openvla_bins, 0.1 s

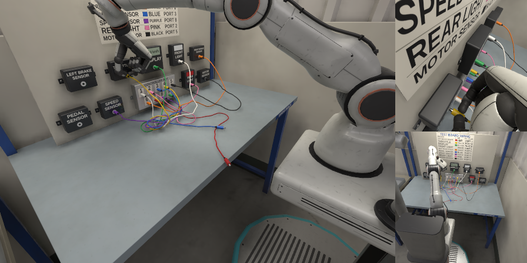R -292 -226 805, -34 82 47, 57 -22 80, 0, tips 26 51 155, 26 77 157, 9 64 89, -14 61 79, -32 59 72. Base. Camera 422, -2 -86 -52

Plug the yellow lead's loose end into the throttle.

128 128 128 128 128 128 0 128 129 128 128 128 128 128 128 128 128 128 128 128 128 128 128 128 128
